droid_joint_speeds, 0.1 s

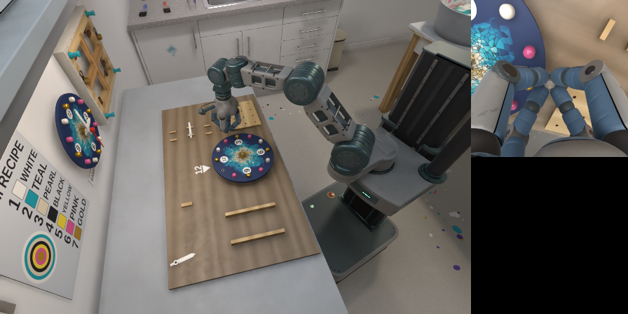R joints 0 58 38 66 1 76 73, 474 -408 94, 0 -1 -100, -67 -75 0, 11, tips 0 -15 157, 15 0 157, 0 15 157, -15 0 157. Torso joints 543. Base. Camera 786 300 839, -27 -57 -77, -87 50 -6

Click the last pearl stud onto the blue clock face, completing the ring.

[-0.35, -0.06, -0.13, 0.17, 0.01, -0.04, 0.40, 1.00, 0.000, 0.000, 0.000, 0.000, 0.000, 0.000, 0.000, 0.000, 0.000, 0.000, 0.000, 0.000, 0.000, 0.000, 0.000, 0.00]
